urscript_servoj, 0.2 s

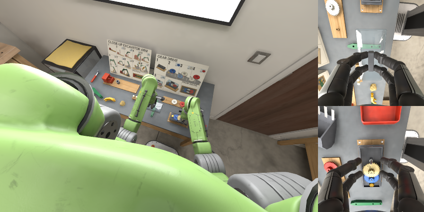R joints -24 -31 68 51 146 107 -13, 398 -54 75, 0 0 -100, -100 -5 0, 42, tips 19 -29 146, 18 29 147, -18 29 147, -18 -29 147. L joints 0 -33 55 87 54 -140 56, 385 199 156, 0 0 -100, -100 -4 0, 7, tips 19 11 146, 18 -12 146, -18 -11 146, -18 12 146. Torso joints 841. Base. Camera 88 23 865, 39 16 -91, 38 -93 0
servoj([-0.4247, -0.5403, 1.1873, 0.8980, 2.5446, 1.8729, -0.2245]) # right
rq_move(170) # right
set_thumb([0.019, -0.029, 0.146]) # right
set_index([0.018, 0.029, 0.147]) # right
set_middle([-0.018, 0.029, 0.147]) # right
set_ring([-0.018, -0.029, 0.147]) # right
servoj([0.0033, -0.5774, 0.9525, 1.5268, 0.9454, -2.4483, 0.9846]) # left
rq_move(241) # left
set_thumb([0.019, 0.011, 0.146]) # left
set_index([0.018, -0.012, 0.146]) # left
set_middle([-0.018, -0.011, 0.146]) # left
set_ring([-0.018, 0.012, 0.146]) # left
set_torso([0.841])
set_base([0.000, 0.000, 0.0000])

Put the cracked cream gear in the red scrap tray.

servoj([-0.4253, -0.5408, 1.1799, 0.9006, 2.5499, 1.8626, -0.2187]) # right
rq_move(169) # right
set_thumb([0.019, -0.028, 0.146]) # right
set_index([0.018, 0.030, 0.147]) # right
servoj([0.0033, -0.5798, 0.9539, 1.5288, 0.9462, -2.4493, 0.9854]) # left
rq_move(255) # left
set_thumb([0.019, -0.020, 0.127]) # left
set_index([0.018, 0.031, 0.115]) # left
set_middle([-0.018, 0.031, 0.116]) # left
set_ring([-0.018, -0.029, 0.116]) # left
set_base([0.000, 0.000, -0.0001])
